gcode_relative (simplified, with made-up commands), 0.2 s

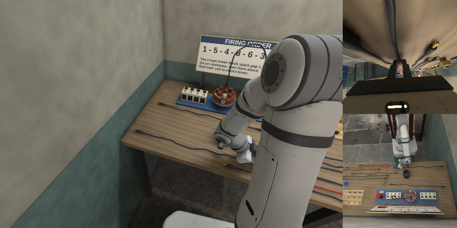R 393 -124 21, -6 -75 -65, 98 -15 9, 13. Base. Camera 7 168 598, 71 15 -68, 21 -98 0

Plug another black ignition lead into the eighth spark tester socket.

G91 G1 X-0.4 Y4.3 Z26.0 A4.9 B-5.3 C-5.0 S0.0
